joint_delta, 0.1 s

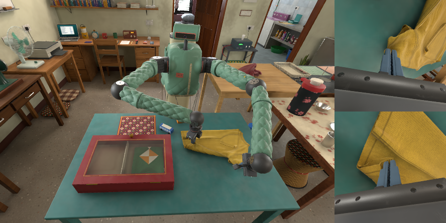R joints 95 29 -98 98 -82 82 19, 778 -13 25, -7 6 -100, -74 66 9, 3. L joints 101 18 -123 48 125 -103 -75, 964 230 24, -48 7 -88, -87 13 48, 2. Torso joints 479. Base. Camera 1438 -239 813, -77 6 -63, 5 100 3

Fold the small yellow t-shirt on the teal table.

R507500509494512515465503 L502502502503499502500501 B500500500
